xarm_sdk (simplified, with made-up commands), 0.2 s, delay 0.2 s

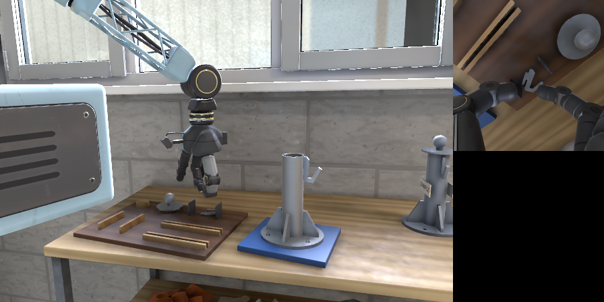R 698 245 75, 1 1 -100, 53 84 2, 27, tips 0 -28 158, 30 124 157, 0 22 160, -30 125 157. Camera 28 -321 340, 79 58 -18, 59 -81 -2
arm.set_servo_cartesian([698.4, 244.5, 75.2, 179.0, 0.2, 147.7])
arm.set_gripper_position(149)
arm.move_thumb(0.0, -28.3, 158.0)
arm.move_index(30.3, 124.4, 156.8)
arm.move_middle(0.0, 21.7, 160.2)
arm.move_ring(-30.3, 125.2, 156.6)

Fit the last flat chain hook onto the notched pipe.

arm.set_servo_cartesian([701.5, 247.7, 57.8, 179.5, 0.2, 133.2])
arm.set_gripper_position(91)
arm.move_thumb(0.0, -23.1, 157.2)
arm.move_index(30.3, 122.6, 158.7)
arm.move_middle(0.0, 18.5, 158.6)
arm.move_ring(-30.3, 123.6, 158.2)
